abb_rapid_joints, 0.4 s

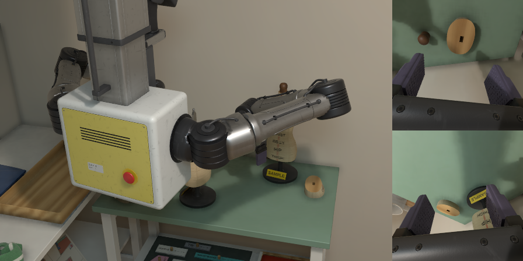R joints 101 42 -121 120 81 -67 106, 449 -190 197, 8 -4 -100, 47 89 0, 79. L joints 97 41 -120 99 85 -59 49, 549 233 163, 13 -2 -99, 19 98 1, 91. Torso joints 442. Base. Camera -1025 -772 1126, 78 42 -46, 46 -89 -4
T_ROB_R: MoveAbsJ [101.5,41.6,-120.6,119.5,80.7,-67.3,106.4], vmax, fine, tool0;
T_ROB_R: g_MoveTo 78.6;
T_ROB_L: MoveAbsJ [96.6,41.3,-120.3,99.0,84.7,-58.9,48.5], vmax, fine, tool0;
T_ROB_L: g_MoveTo 91.0;
Set_torso [442.0];
Set_base [0.0,0.0,0.0];

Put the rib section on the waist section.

T_ROB_R: MoveAbsJ [100.8,42.2,-120.9,117.2,80.3,-66.8,104.9], vmax, fine, tool0;
T_ROB_L: MoveAbsJ [86.3,38.1,-121.1,90.6,79.2,-51.8,49.7], vmax, fine, tool0;
Set_base [0.1,0.0,0.0];
